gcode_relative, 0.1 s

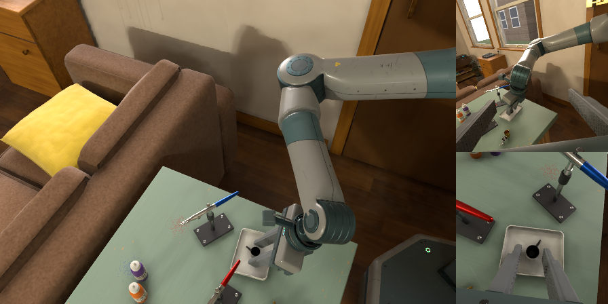R 621 -312 24, 33 -35 -88, -72 -69 0, 37. L 536 36 312, -16 -95 -28, -99 17 -2, 128. Camera 798 -36 841, -25 -55 -80, -88 47 -5

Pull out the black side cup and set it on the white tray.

T1 G91 G1 X-0.7 Y1.1 Z4.9
